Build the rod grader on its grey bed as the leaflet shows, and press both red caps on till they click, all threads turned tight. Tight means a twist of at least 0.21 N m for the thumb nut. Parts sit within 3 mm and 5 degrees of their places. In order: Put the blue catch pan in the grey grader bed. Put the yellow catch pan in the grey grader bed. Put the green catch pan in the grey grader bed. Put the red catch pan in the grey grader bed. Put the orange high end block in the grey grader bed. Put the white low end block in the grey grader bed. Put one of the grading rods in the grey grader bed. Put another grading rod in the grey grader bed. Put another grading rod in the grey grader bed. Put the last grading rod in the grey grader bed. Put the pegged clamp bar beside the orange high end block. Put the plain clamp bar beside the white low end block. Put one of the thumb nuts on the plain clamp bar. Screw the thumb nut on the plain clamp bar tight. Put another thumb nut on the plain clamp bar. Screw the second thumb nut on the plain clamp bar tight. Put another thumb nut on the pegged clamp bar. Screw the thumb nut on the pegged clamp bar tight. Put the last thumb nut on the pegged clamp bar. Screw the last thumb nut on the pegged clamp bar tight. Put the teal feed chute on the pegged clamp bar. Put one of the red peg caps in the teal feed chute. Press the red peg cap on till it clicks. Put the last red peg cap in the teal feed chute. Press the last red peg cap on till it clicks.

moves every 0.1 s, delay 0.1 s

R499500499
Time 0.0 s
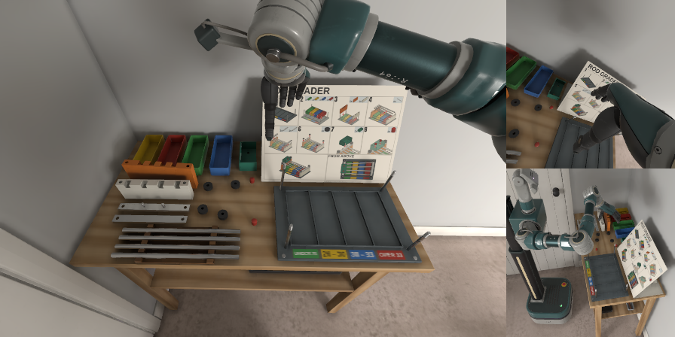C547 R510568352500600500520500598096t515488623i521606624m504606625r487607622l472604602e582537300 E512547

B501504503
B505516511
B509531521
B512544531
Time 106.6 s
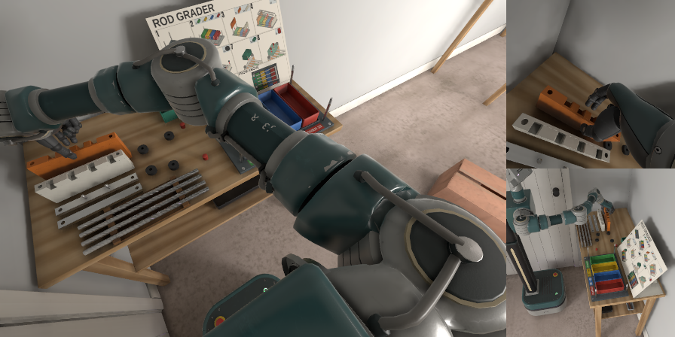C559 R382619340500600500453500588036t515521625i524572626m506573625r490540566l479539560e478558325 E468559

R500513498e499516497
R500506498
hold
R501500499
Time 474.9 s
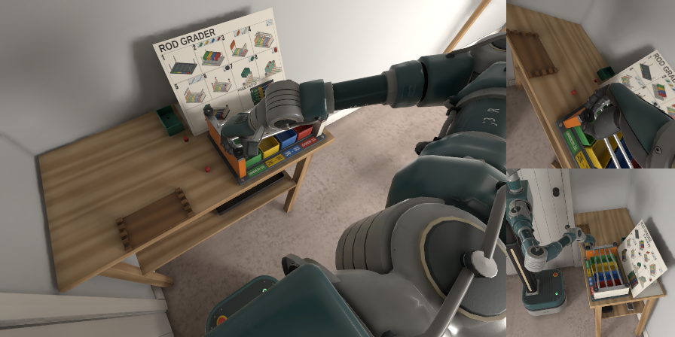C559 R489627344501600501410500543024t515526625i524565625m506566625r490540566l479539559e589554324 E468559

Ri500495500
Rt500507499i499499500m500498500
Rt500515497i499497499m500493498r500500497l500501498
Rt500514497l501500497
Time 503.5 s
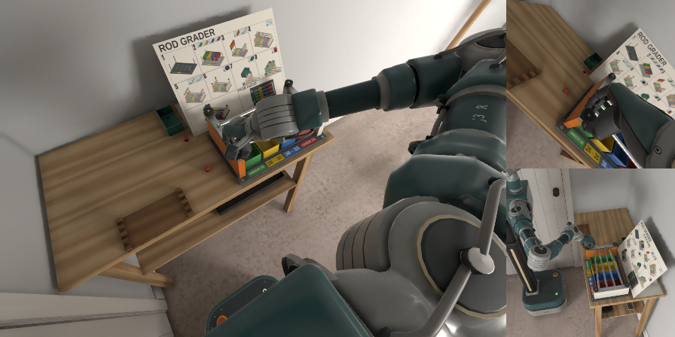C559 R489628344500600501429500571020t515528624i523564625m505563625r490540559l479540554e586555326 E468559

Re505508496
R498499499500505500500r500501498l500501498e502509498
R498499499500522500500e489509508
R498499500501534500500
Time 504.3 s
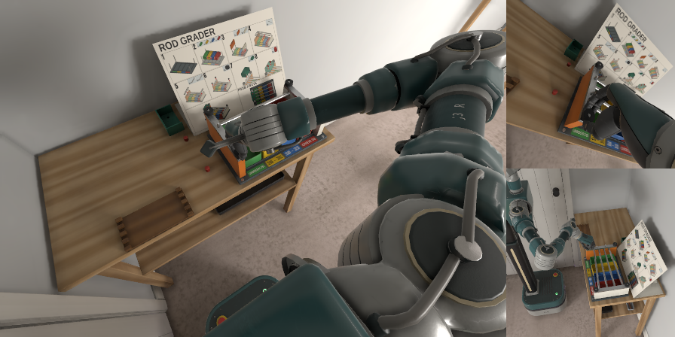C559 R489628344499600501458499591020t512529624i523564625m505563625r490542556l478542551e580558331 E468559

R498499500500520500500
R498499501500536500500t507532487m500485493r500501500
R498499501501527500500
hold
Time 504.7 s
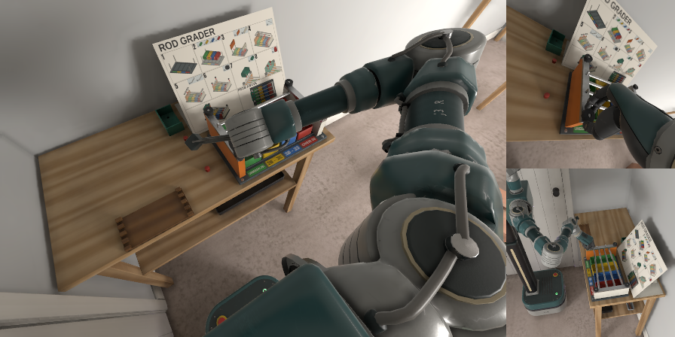C559 R489628344499600501489499599020t512528624i523563625m505563625r490543556l478542551e571560336 E468559

R499499500
R499499500500501500500
hold
hold
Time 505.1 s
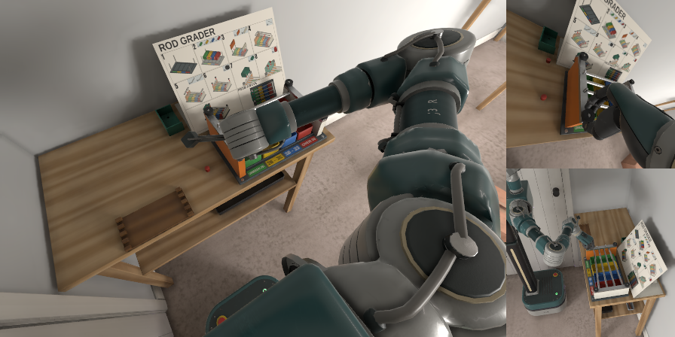C559 R489628344500600501491499600020t512528624i523563625m506563625r490543556l478542551e570560336 E468559

R498499500500520500500e481502509
R499499501500536500500
R498499501501527500500
R499499500501511500500t509532487
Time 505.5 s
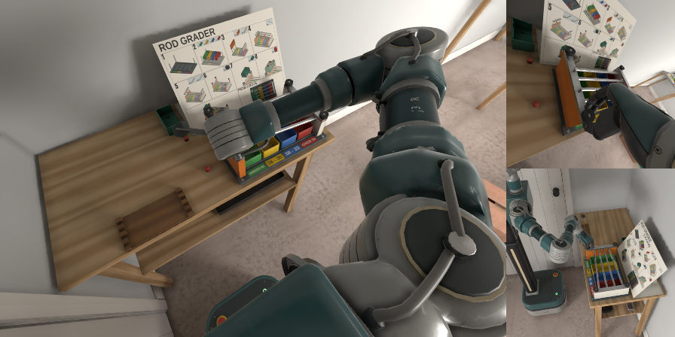C559 R489628344500600501524500597020t510528624i523563625m506564625r490543556l478542551e561562340 E468559

hold
hold
R499499500501496500500t508525492i498491497m500488495
R499499500501488500500t503509498i499497499m500496498
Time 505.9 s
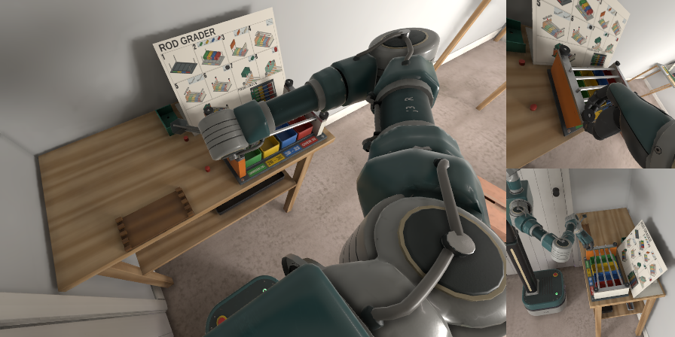C559 R489628344500600501523499597020t512528624i523563625m506564625r490543556l478542551e561562340 E468559

R499499500500473500500t499500500i500501500m500501500
R499499499500458500500t498499500
R499499498500450500500t498499499i501502500m500503500
R500499498500449500500t498499499i500502500m500503500e548489471
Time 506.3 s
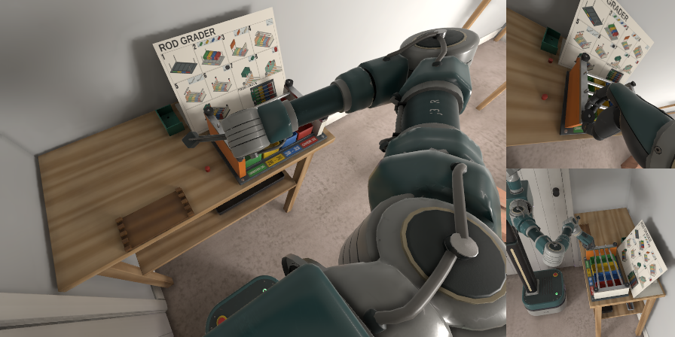C559 R489628344500600500479500598025t512525625i523564625m506565625r490543556l478542551e571560336 E468559

R501499498500453501500t499495499i500506500m500506500r500499501l500499501
R501499498500456501500t502499500i500503500m501502500r500498507l501498506
R500499499500462501500t504500501i500497501m501495500r500497510l501497509e520493485
R500498499500470501500t503500501i500492501m500495500
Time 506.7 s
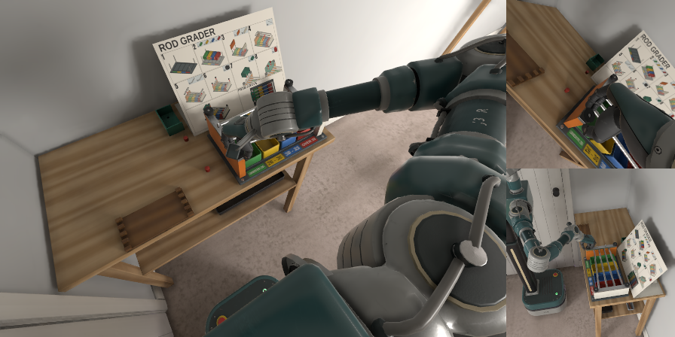C559 R489628344501600500422501562032t512522624i523569625m506570625r490541560l478540554e587557326 E468559

R499499499500481501500i500496500m500495500
Rt501502500i500497500m500499500
Rt501511498i500496498m500496498r500500499l500501499
R500499498t502522494i499491497m500491496r500500497l501500498
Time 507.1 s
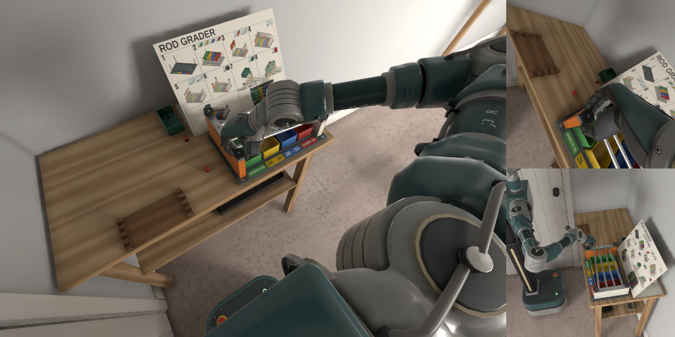C559 R489628344500600500410500543026t515523625i524564626m506564625r490540566l479539560e589555323 E468559

Rt503528490i498487495m499487494l501500497
Rt502526491r500500497l501500497
Rt502526491i498486495m499486494r500500497
R500499499t502527491r500500497l501500497
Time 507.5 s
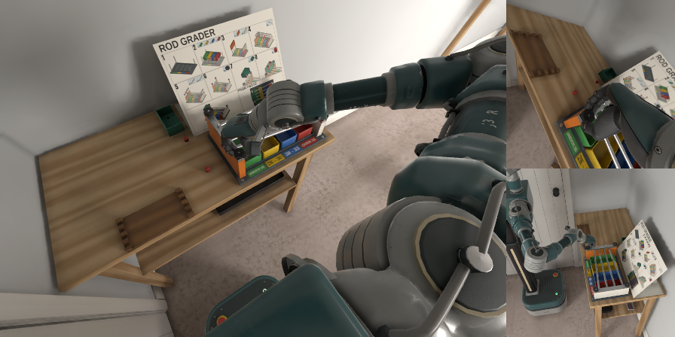C559 R489628344500600500410500543020t515528624i524562625m506564625r490540562l479539556e589555323 E468559

Rt503527490r500500497l500500498
Rt503528490i497486495m500486494r500500497l500500498
Rt503529489m500485494r500501497l500500498
Ri497485495l500501498
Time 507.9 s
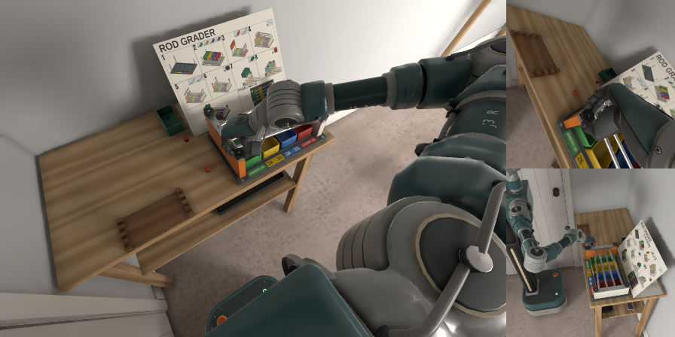C559 R489628344500600500410500543020t515528624i524562625m507563625r491540559l479539553e590555323 E468559

R500499499501502500500
R500499499501510500500
R500500499500516500500t502530489m498484493r499501499l500501499
R500500499500512500500
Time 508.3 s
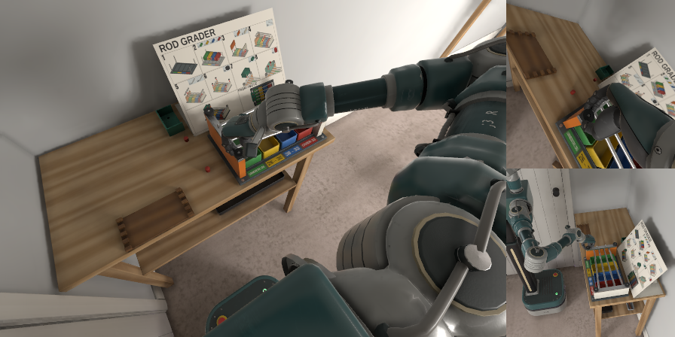C559 R489628344500600501414499551020t514528624i524562625m507564625r491541557l479540552e590556323 E468559

hold
Rt507530489r500502499l500501499
hold
R500500500500505499500
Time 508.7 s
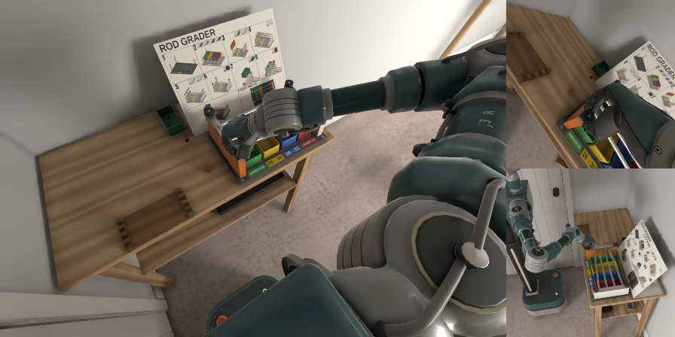C559 R489628344500600501418499557020t513528624i524561625m506564625r490542556l478541551e589556324 E468559

R500500499500522499500
R500500500500534500500
R500499500501525501500
hold
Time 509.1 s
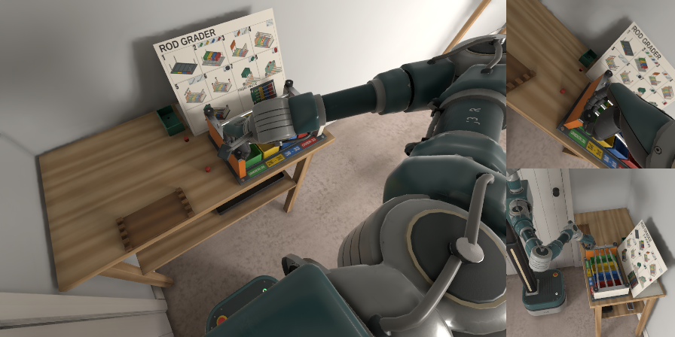C559 R489628344499600501440499580020t511527624i524560625m506564625r490543556l478542551e586557327 E468559

Rt510530489i497488495
hold
R501500500500503499500t511528489
R500500500500511499500
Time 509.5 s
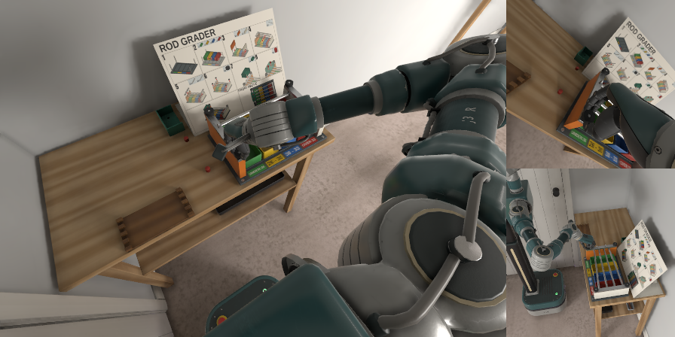C559 R489628344499600501443498582020t511528624i524561625m506564625r490543556l478542551e584558328 E468559

R500500500500517500500
R500500500500512500500t510530489i497487495
R501499499500505500500
Rt512531488m500483492
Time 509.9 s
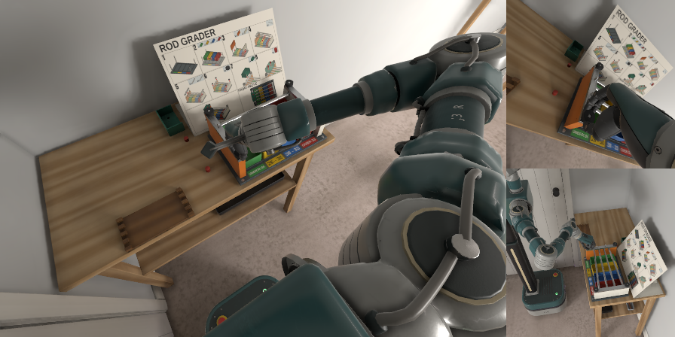C559 R489628344499600501457498590020t511527624i523561625m506564625r490543556l478542551e581559331 E468559

hold
R501500499500503499500
R501500499500511499500
R500500499499517500500
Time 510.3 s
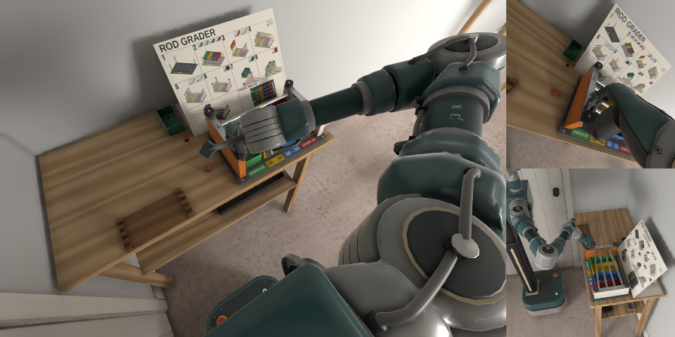C559 R489628344500600502460498592020t512527624i523561625m508564625r490543556l478542551e580559331 E468559

R500500499499513500500
Rt514531488i498487495
hold
hold
